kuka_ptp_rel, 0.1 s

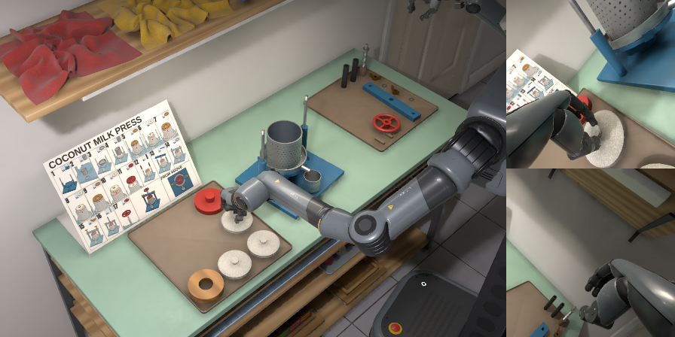R joints -12 60 33 137 57 -73 26, 489 -404 1163, 35 1 -94, 94 0 34, 27, tips 17 25 123, 25 68 124, 6 68 125, -13 40 66. L joints 22 58 -29 80 72 -42 -23, 628 412 821, 8 7 -99, -87 49 -4, 8, tips 16 -28 123, 25 -60 125, 6 -45 63, -14 -43 56. Torso joints 684. Base. Camera -144 1377 2236, 42 -57 -70, -81 -59 0

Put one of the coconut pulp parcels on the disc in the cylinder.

R: PTP_REL {A1 -0.05, A2 -0.10, A3 0.14, A4 -0.09, A5 0.11, A6 0.00, A7 -0.21}
R: GRIP(26.7)
L: PTP_REL {A1 -0.01, A2 0.01, A3 -0.01, A4 0.05, A5 -0.05, A6 0.00, A7 0.06}
L: GRIP(0.0)
